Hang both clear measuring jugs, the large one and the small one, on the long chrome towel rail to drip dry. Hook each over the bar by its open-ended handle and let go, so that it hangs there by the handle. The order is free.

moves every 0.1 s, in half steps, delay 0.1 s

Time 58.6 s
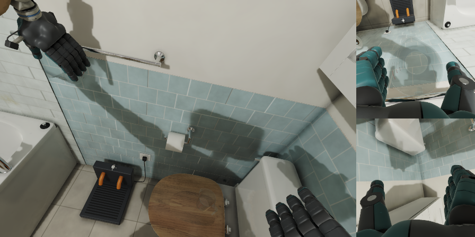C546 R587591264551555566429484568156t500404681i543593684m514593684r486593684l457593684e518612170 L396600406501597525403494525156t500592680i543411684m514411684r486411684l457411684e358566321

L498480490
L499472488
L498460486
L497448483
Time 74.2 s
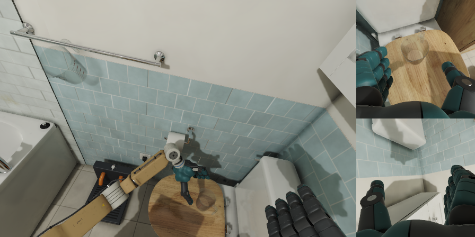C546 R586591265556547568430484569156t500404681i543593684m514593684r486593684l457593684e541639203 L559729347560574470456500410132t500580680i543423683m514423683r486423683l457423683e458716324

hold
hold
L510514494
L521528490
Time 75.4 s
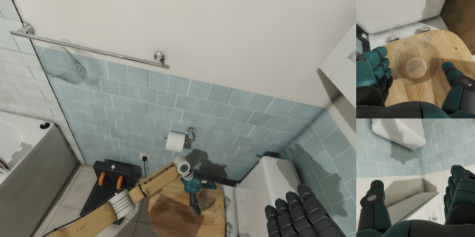C546 R586591265556547568430484569156t500404681i543593684m514593684r486593684l457593684e541639203 L574748341560574470456499410132t500580680i543423683m514423683r486423683l457423683e468717315

L510514494
L505510494
hold
hold
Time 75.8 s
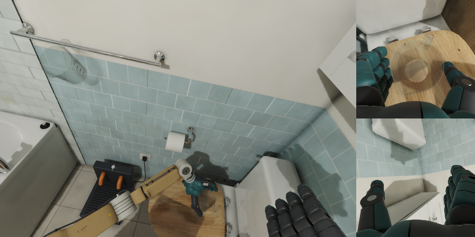C546 R586591265556547568430484569156t500404681i543593684m514593684r486593684l457593684e541639203 L577750340560574470456500410132t500580680i543423683m514423683r486423683l457423683e469717314

L498500499
hold
Lt500497500i500503500m500503500r500503500l500503500
Lt500491500i500509500m500509500r500509500l500509500
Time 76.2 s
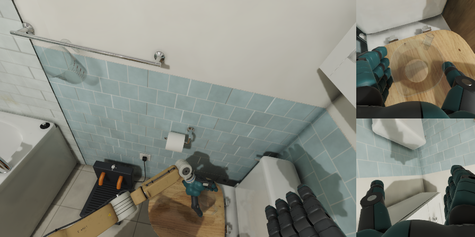C546 R586591265556547568430484569156t500404681i543593684m514593684r486593684l457593684e541639203 L577751340560574471456500410132t500580680i543423683m514423683r486423683l457423683e469718314

Lt500488500i500512500m500512500r500512500l500512500
Lt500488500i500512500m500512500r500512500l500512500
Lt500488500i500512500m500512500r500512500l500512500
Lt500488500i500512500m500512500r500512500l500512500
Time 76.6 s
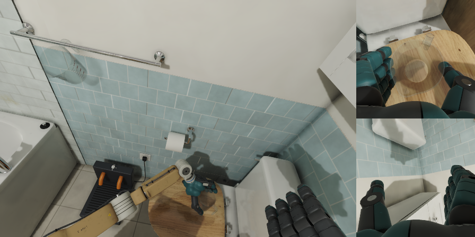C546 R586591265556547568430484569156t500404681i543593684m514593684r486593684l457593684e541639203 L577751340560574471456500410109t500570680i543435683m514435683r486435683l457435683e469718314

Lt500488500i500512500m500512500r500512500l500512500
Lt500488500i500512500m500512500r500512500l500512500
Lt500488500i500512500m500512500r500512500l500512500
Lt500488500i500505500m500505500r500505500l500505500
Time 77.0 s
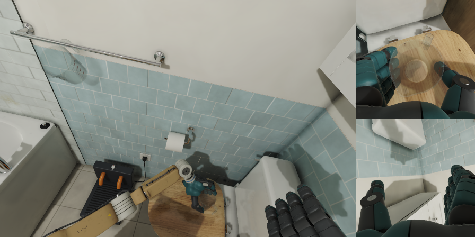C546 R586591265556547568430484569156t500404681i543593684m514593684r486593684l457593684e541639203 L577751340560574471456500410084t500558680i543449683m514449683r486449683l457449683e469718314

Lt500501500i500505500m500499500r500499500l500505500
Lt500499500i500501500m500501500r500501500l500501500
Lt500490500i500505500m500505500r500505500l500505500
Lt500478498i500509499m500509499r500508499l500509499
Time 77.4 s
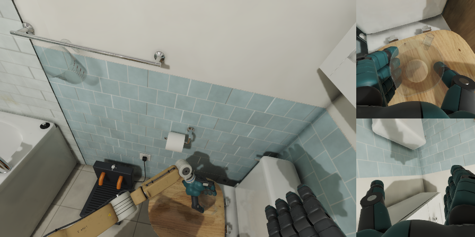C546 R586591265556547568430484569156t500404681i543593684m514593684r486593684l457593684e541639203 L577751340560574471456500410083t500559680i543450684m514450684r486450684l457450684e469718314

Lt500471496i500512499m500512499r500512499l500512499
hold
Lt500472496m500512498r500512498
Lt500473496
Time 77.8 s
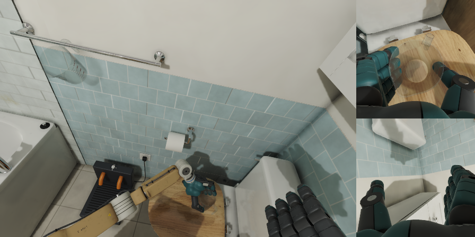C546 R586591265556547568430484569156t500404681i543593684m514593684r486593684l457593684e541639203 L577751340560574471456500410080t500556680i543451684m514451684r486451684l457451684e469718314

Lm500513498r500513498
hold
hold
hold
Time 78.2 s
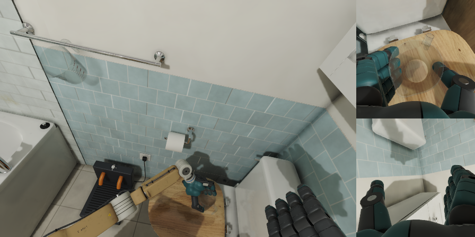C546 R586591265556547568430484569156t500404681i543593684m514593684r486593684l457593684e541639203 L577751340560574471456500410080t500556680i543451684m514451684r486451684l457451684e469718314

L497498496
hold
hold
hold
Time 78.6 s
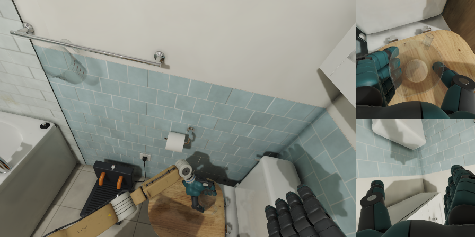C546 R586591265556547568430484569156t500404681i543593684m514593684r486593684l457593684e541639203 L577750339560574471456500410080t500556680i543451684m514451684r486451684l457451684e469718314

L496482500
L493460501
L489436504
L485422504502500501500
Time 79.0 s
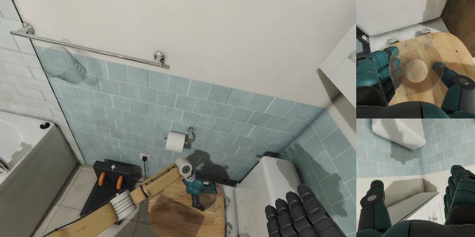C546 R586591265556547568430484569156t500404681i543593684m514593684r486593684l457593684e541639203 L576745340560574471456500410080t500556680i543451684m514451684r486451684l457451684e469716314

L482410509504496502500
L478404516508492502500
L470402523513484502500
L465398529514478503500
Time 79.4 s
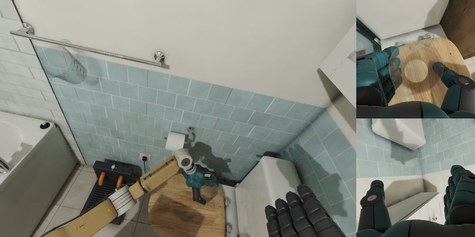C546 R586591265556547568430484569156t500404681i543593684m514593684r486593684l457593684e541639203 L572725343561576477461504408079t500556680i543451684m514451684r486451684l457451684e469710317

L460396536517474502500
L456394538521470499500
L452396538520468496500
L450398537519466494500
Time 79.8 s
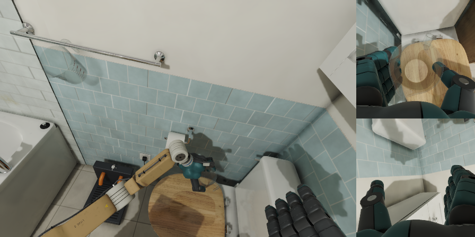C546 R586591265556547568430484569156t500404681i543593684m514593684r486593684l457593684e541639203 L563703351563578501481517403079t500556680i543451684m514451684r486451684l457451684e466705321

L448398536520466492500
L447398534519466489500
L444398532518464487500
L440400530517464484500
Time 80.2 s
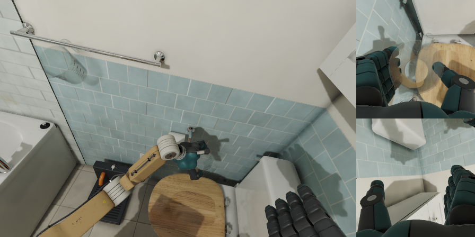C546 R586591265556547568430484569156t500404681i543593684m514593684r486593684l457593684e541639203 L552680360565571528508530405079t500556680i543451684m514451684r486451684l457451684e463700324

L439402528518466482500
L436404526516466481500
L433404522514466480500
L429404520513464478500
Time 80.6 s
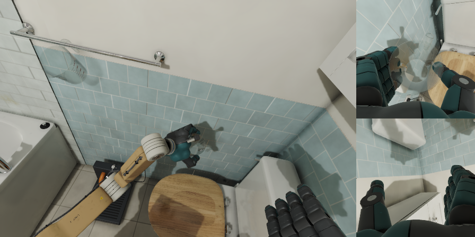C546 R586591265556547568430484569156t500404681i543593684m514593684r486593684l457593684e541639203 L538659366563557553537538415079t500556680i543451684m514451684r486451684l457451684e460695327

L428406518514464476500
L425410516513466475500
L421410514512466472500
L419412513512466472500
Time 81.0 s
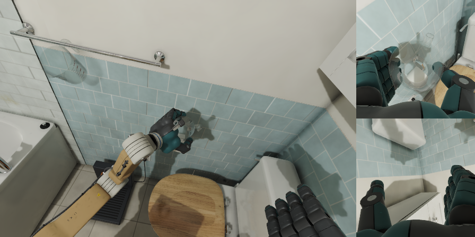C546 R586591265556547568430484569156t500404681i543593684m514593684r486593684l457593684e541639203 L522638370556540573564535431079t500556680i543451684m514451684r486451684l457451684e458689329

L417414510513466471500
L415416509511466470500
L413420508510466467500
L410422506510466467500
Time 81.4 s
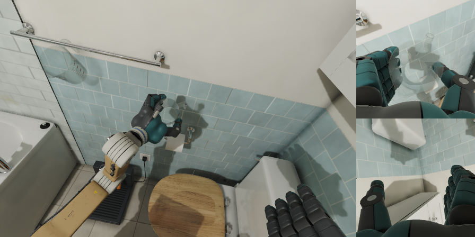C546 R586591265556547568430484569156t500404681i543593684m514593684r486593684l457593684e541640203 L504620373543523587585522452079t500556680i543451684m514451684r486451684l457451684e455683330

L407424507510466467500
L404426508509464464500
L404430508507462463500
L403434509507462463500
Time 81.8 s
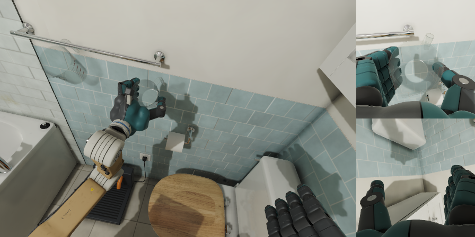C546 R586591265556547568430484569156t500404681i543593684m514593684r486593684l457593684e541640203 L483603375524509597597500476079t500556680i543451684m514451684r486451684l457451684e453677330

L403438514507460463500
L407444516506458465500
L426456519504462470500
L447468516504468479500
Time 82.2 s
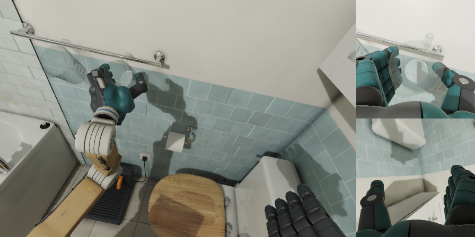C546 R586591265556547568430484569156t500404681i543593684m514593684r486593684l457593684e541640203 L463590379497503600596474504079t500556680i543451684m514451684r486451684l457451684e453669329

L472482511503480490500
hold
hold
hold
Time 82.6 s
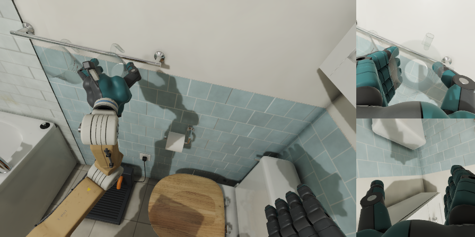C546 R586591265556547568430484569156t500404681i543593684m514593684r486593684l457593684e541640203 L457587381485503599593467515079t500556680i543451684m514451684r486451684l457451684e454665327

hold
hold
hold
L501502498
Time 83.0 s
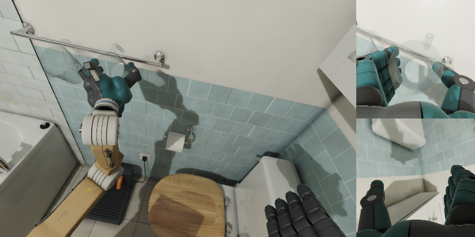C546 R586591265556547568430484569156t500404681i543593684m514593684r486593684l457593684e541640203 L458587381485502599593467515079t500556680i543451684m514451684r486451684l457451684e454666327

hold
hold
hold
L500504509
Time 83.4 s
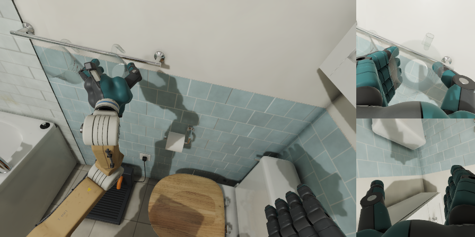C546 R586591265556547568430484569156t500404681i543593684m514593684r486593684l457593684e541640203 L458587381485502599593467515079t500556680i543451684m514451684r486451684l457451684e455666327

L503508524
L504516540
L506522546
L504530545
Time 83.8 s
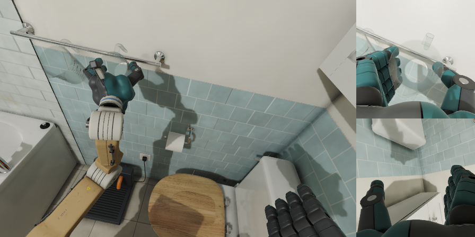C546 R586591265556547568430484569156t500404681i543593684m514593684r486593684l457593684e541640203 L459590388485503599593467515079t500556680i543451684m514451684r486451684l457451684e453668328

L503532538
L503532535
L503532533
L503534533
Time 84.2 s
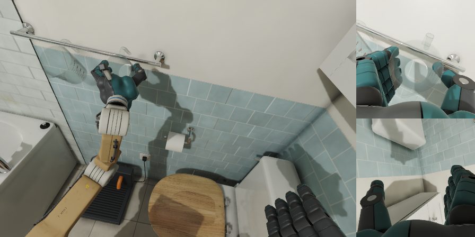C546 R586591265556547568430484569156t500404681i543593684m514593684r486593684l457593684e541640203 L460597397485502599593467515079t500556680i543451684m514451684r486451684l457451684e448673332

L503534533
L503530529
L503524524
L503518517
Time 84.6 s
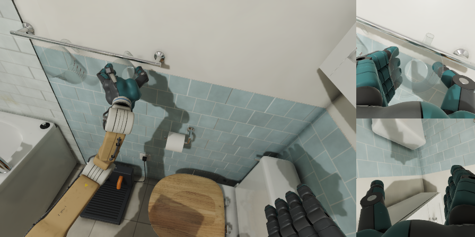C546 R586591265556547568430484569156t500404681i543593684m514593684r486593684l457593684e541640203 L461604404485502599593467515079t500556680i543451684m514451684r486451684l457451684e443679335

L501514512
L501510507
L500508504
hold
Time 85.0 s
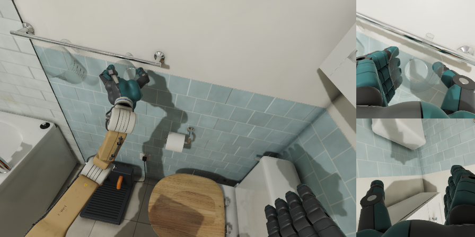C546 R586591265556547568430484569156t500404681i543593684m514593684r486593684l457593684e541639203 L462607407485502599593467515079t500556680i543451684m514451684r486451684l457451684e441681336

hold
hold
hold
hold
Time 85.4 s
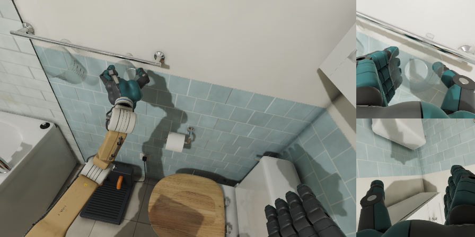C546 R586591265556547568430484569156t500404681i543593684m514593684r486593684l457593684e541639203 L462607407485502599593467515079t500556680i543451684m514451684r486451684l457451684e441682337

L497500496
hold
hold
hold
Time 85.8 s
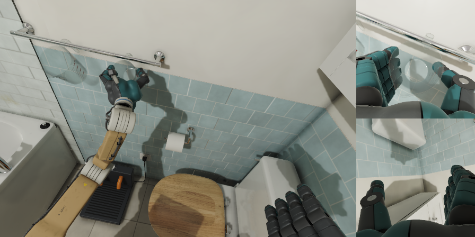C546 R586591265556547568430484569156t500404681i543593684m514593684r486593684l457593684e541639203 L461607407485502599593467515079t500556680i543451684m514451684r486451684l457451684e441682337

Lt500486499i500506499m500507499r500507499l500506499
Lt500499500i500499500m500499500r500499500l500499500
Lt500501500
Lt500502500i500499500m500499500r500499500l500499500
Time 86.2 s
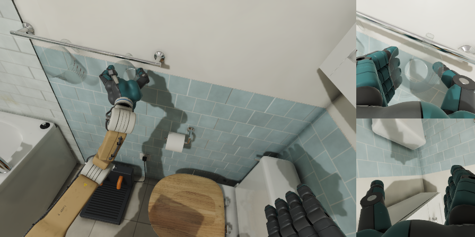C546 R586591265556547568430484569156t500404681i543593684m514593684r486593684l457593684e541640203 L461607407485502599593467515082t500557680i543450684m514450684r486450684l457450684e441682337

Lt500502500i500498500m500498500r500498500l500498500
Lt500502500i500497500m500497500r500497500l500497500
Lt500508500i500490500m500489500r500489500l500490500
Lt500514500i500486500m500485500r500483500l500486500
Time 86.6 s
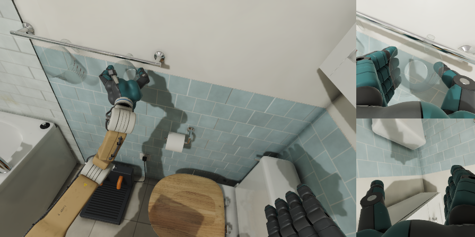C546 R586591265556547568430484569156t500404681i543593684m514593684r486593684l457593684e541639203 L461607407485502599593467515086t500559680i543447684m514447684r486447684l457447684e441682337

Lt500517501i500482500m500482500r500481500l500482500
Lt500519501i500482500m500482500r500482500l500482500
Lt500512500
hold
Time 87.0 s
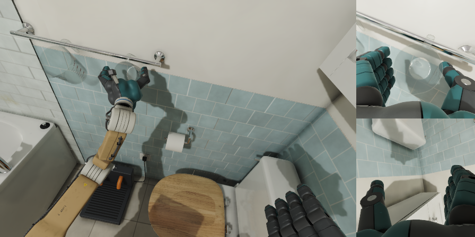C546 R586591265556547568430484569156t500404681i543593684m514593684r486593684l457593684e541640203 L461607407485502599593467515123t500576681i543427684m514427684r486427684l457427684e441682337

hold
hold
hold
hold
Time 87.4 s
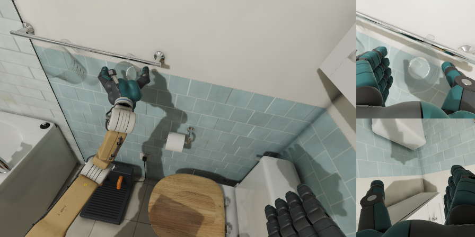C546 R586591265556547568430484569156t500404681i543593684m514593684r486593684l457593684e541640203 L461607407485502599593467515131t500580680i543423684m514423684r486423684l457423684e441682337

L499498493
L500498487
L502498479
L503500472
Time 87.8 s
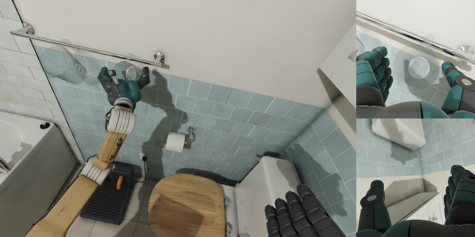C546 R586591265556547568430484569156t500404681i543593684m514593684r486593684l457593684e541640203 L462607406485502599593467515131t500580680i543423684m514423684r486423684l457423684e441682337

L505498464
L507498454
L509496442
L509498428
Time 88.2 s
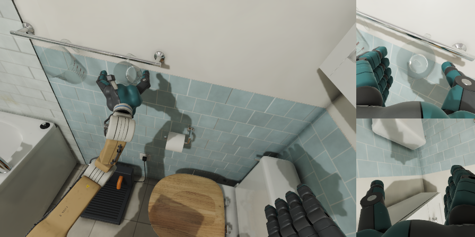C546 R586591265556547568430484569156t500404681i543593684m514593684r486593684l457593684e541639203 L463606398486502599593467514131t500580680i543423684m514423684r486423684l457423684e444682335

L511498420
L512498414
L511498411
L512500414
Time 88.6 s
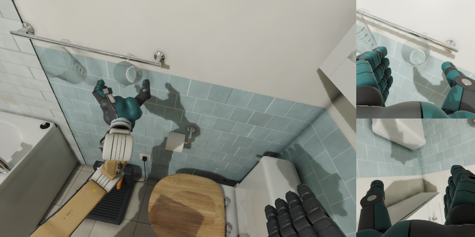C546 R586591265556547568430484569156t500404681i543593684m514593684r486593684l457593684e541639203 L465606380486502599593467514131t500580680i543423684m514423684r486423684l457423684e453683331

L510500427
L507500441
L504500462
hold
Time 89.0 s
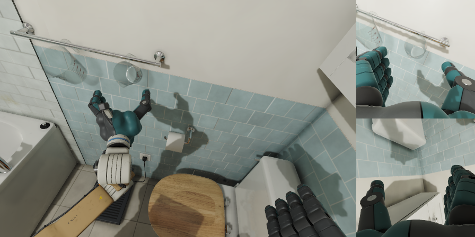C546 R586591265556547568430484569156t500404681i543593684m514593684r486593684l457593684e541639203 L468606366486502599593467514131t500580680i543423684m514423684r486423684l457423684e464682324

hold
L498500499
hold
hold
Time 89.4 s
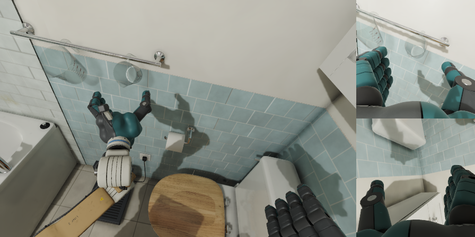C546 R586591265556547568430484569156t500404681i543593684m514593684r486593684l457593684e541640203 L468606365485502599593467515131t500580680i543423684m514423684r486423684l457423684e466682322

hold
hold
hold
hold
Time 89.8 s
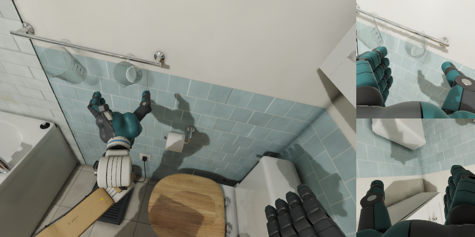C546 R586591265556547568430484569156t500404681i543593684m514593684r486593684l457593684e541640203 L468606365485502599593467515131t500580680i543423684m514423684r486423684l457423684e466682322

hold
hold
hold
hold
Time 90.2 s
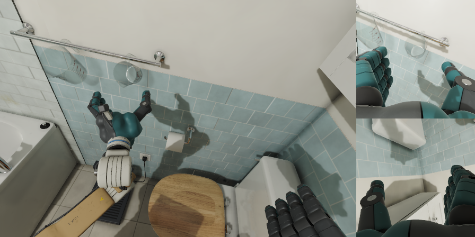C546 R586591265556547568430484569156t500404681i543593684m514593684r486593684l457593684e541640203 L468606365485502599593467515131t500580680i543423684m514423684r486423684l457423684e466682322

hold
hold
hold
hold
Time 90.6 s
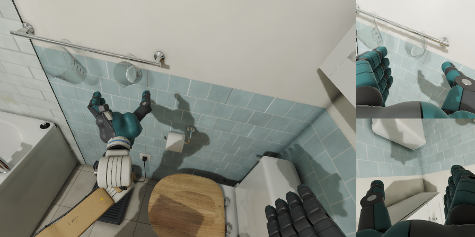C546 R586591265556547568430484569156t500404681i543593684m514593684r486593684l457593684e541640203 L468606365485502599593467515131t500580680i543423684m514423684r486423684l457423684e466682322

done
